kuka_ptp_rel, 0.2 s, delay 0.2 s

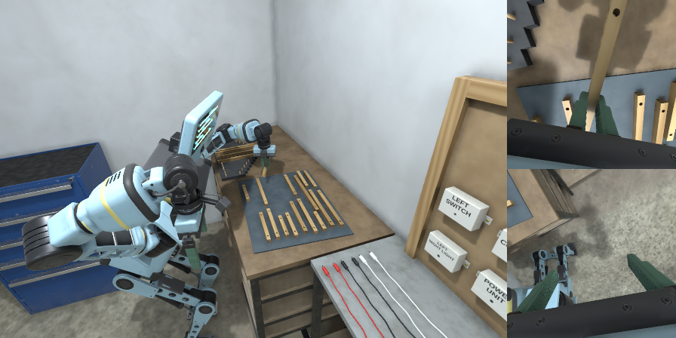R joints 66 138 1 110 144 -105 15, 272 -419 284, 0 0 -100, 0 -100 0, 110. L joints 136 59 -83 109 101 -104 129, 487 309 74, 1 0 -100, 98 -22 1, 14. Torso joints 275. Base. Camera 429 -890 759, -1 87 -50, 100 -4 -8

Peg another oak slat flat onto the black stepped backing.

L: PTP_REL {A1 -0.65, A2 7.32, A3 1.55, A4 1.83, A5 -0.21, A6 -1.65, A7 -11.60}
L: GRIP(0.0)
